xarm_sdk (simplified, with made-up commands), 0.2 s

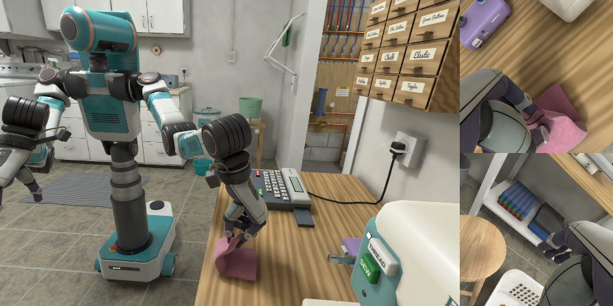R 600 74 89, 0 0 -100, 100 0 0, 93, tips 15 -10 122, 21 103 119, 4 105 123, -13 105 119, -28 101 98. L 611 553 65, -3 -38 -92, -5 -92 38, 0, tips 19 -44 120, 21 -59 122, 6 -37 87, -9 -31 78, -18 -32 70. Camera 1004 555 402, -94 -4 -35, -6 100 4
right.set_servo_cartesian([600.0, 73.8, 89.4, -180.0, -0.1, 89.9])
right.set_gripper_position(850)
right.move_thumb(14.8, -9.7, 122.0)
right.move_index(21.3, 103.4, 119.1)
right.move_middle(3.9, 105.1, 122.9)
right.move_ring(-12.6, 105.4, 119.5)
right.move_little(-28.4, 101.5, 98.4)
left.set_servo_cartesian([611.4, 553.5, 64.7, 157.6, 0.6, -3.6])
left.set_gripper_position(0)
left.move_thumb(18.8, -44.5, 119.7)
left.move_index(21.1, -59.3, 122.1)
left.move_middle(6.3, -36.6, 86.7)
left.move_ring(-8.5, -31.2, 78.5)
left.move_little(-18.1, -32.1, 70.3)

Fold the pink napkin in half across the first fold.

right.set_servo_cartesian([599.9, 74.0, 89.4, -179.9, -0.1, 89.9])
left.set_servo_cartesian([614.2, 561.0, 51.9, 157.3, 0.1, -3.7])
left.move_thumb(19.1, -51.2, 117.5)
left.move_index(20.7, -53.5, 120.2)
left.move_middle(6.6, -36.1, 86.7)
left.move_ring(-8.6, -31.7, 78.4)
left.move_little(-17.5, -32.3, 70.6)
